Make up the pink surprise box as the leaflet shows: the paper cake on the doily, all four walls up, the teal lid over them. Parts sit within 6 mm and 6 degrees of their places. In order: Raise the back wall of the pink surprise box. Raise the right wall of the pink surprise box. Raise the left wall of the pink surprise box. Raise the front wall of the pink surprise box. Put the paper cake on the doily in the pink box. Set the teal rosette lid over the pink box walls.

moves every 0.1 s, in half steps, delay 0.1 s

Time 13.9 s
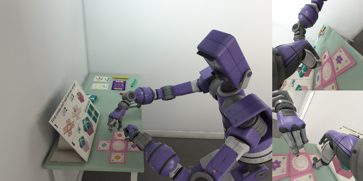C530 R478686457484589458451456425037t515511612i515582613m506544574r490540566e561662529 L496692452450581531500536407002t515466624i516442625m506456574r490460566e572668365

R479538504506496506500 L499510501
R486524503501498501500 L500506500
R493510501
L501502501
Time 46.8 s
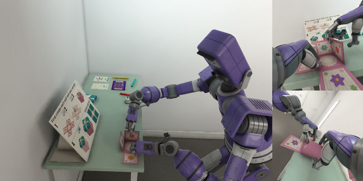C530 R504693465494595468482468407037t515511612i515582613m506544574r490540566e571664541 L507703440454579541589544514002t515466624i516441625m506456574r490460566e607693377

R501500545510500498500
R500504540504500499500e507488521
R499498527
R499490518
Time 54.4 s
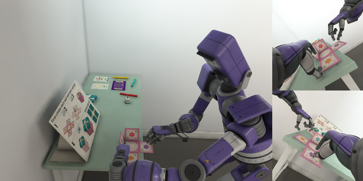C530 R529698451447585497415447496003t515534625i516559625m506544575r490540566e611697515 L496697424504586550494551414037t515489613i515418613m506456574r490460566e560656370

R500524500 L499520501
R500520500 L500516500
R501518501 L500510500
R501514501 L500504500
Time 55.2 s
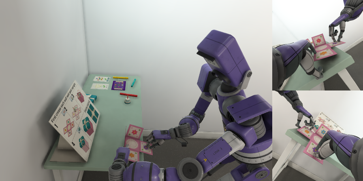C530 R530706451447585498415447496003t515534625i516559625m506544575r490540566e614697516 L496702424504587550493550414037t515489613i515418613m506456574r490460566e559658372

R500502500
hold
R500502500 L500500508
R500500500500502500500 L500500517
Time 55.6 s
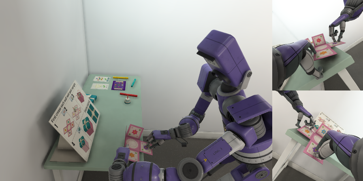C530 R530706451447585498415447496003t515534625i516559625m506544575r490540566e614697516 L496702424504587550493550414037t515489613i515418613m506456574r490460566e560658372

L500500525500502500500
L499500527
L499500521
R500498500 L500500517
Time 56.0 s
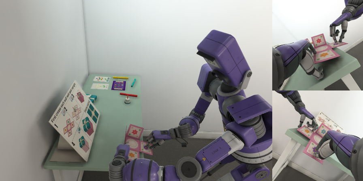C530 R530706451447585498415447497003t515534625i516559625m506544575r490540566e614698516 L496702429504587550493550414037t515489613i515418613m506456574r490460566e559658374

R497484500e487498502 L502500510
R492468503500502500500
R480462506506514500500
R469466509511526503500
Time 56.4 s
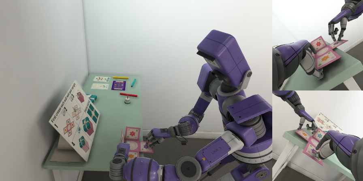C530 R528701451447585500415447498003t515534625i516559625m506544575r490540566e612697515 L497702431504587550493550414037t515489613i515418613m506456574r490460566e559659375

R461474512514532503500
R456484513514534503500
R455492515516534501500
R452498515516534501500e456490445
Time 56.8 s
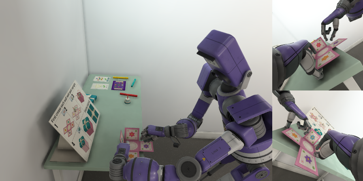C530 R520697455448583521418445513003t515534625i516559625m506544575r490540566e606698502 L497702431504587550493550414037t515489613i515418613m506456574r490460566e559659375

R452508515514534500500e454486452
R456518513511530500500e453484468
R470526510507518501500e462486493
R485530507e482494510
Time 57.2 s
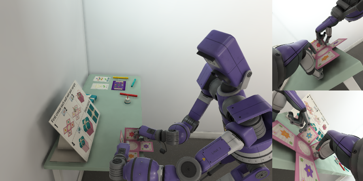C530 R510699458455580540422443526003t515534625i516559625m506544575r490540566e596695492 L497702431504587550493550414037t515489613i515418613m506456574r490460566e559659375

R493526504
R499518501 L500498503500498500500
R500512500t501499500 L501486507500494500500e510498476
R500510500t502497501 L506472511500490500500e518498462
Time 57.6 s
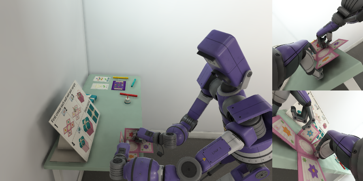C530 R509703459455579541423442527000t513538623i516559625m506544575r490540566e594694493 L497702431504587550494550414037t515489613i515418613m506456574r490460566e559659375

Rt503495502 L509464517500486500500e524500459
Rt503493502 L509464523503486500500e522502466
L510466524507488499500
R499506501499498499500t504491502 L509466528511488497500t499499499
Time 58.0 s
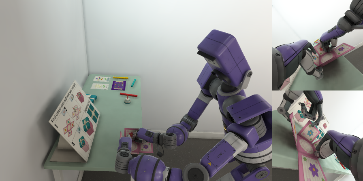C530 R509703459455579541423442527000t513539623i516559625m506544575r490540566e594694493 L498694436499586550502550414037t515489613i515418613m506456574r490460566e563658367

R500506506490492502500 L509470531514486497500
R501506507482486504500t504490503 L510478535514486497500
R503506508479484507500 L509482537514488500500
R501506507476484507500t504489503 L509490537514488500500
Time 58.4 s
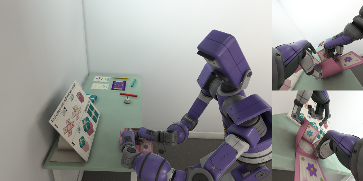C530 R509703460450581531423442526000t514538623i516559625m506544575r490540566e596695497 L501688443495581558511558419036t514488612i515418613m506456574r490460566e567661363

R501508507476482507500t504488503 L510498538514488500500
R501508507477482506500 L509502537514490500500t501500501
R501508507477482506500t504487503 L509510537514492500500
R501508504479484507500 L509518534514494500500e511526514
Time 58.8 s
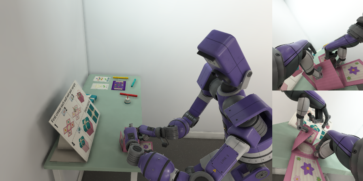C530 R509703461443582510423443527000t516537624i516559625m506544575r490540566e601696506 L502687451490575566517566427037t515488612i515418613m506456574r490460566e571666364

R501508501487490504500t503487503e520502522 L506522531514498500500
L502526530513500501500t501501500
R500508497499498499500t501487502 L500524523
L499520516503500500500t500501500
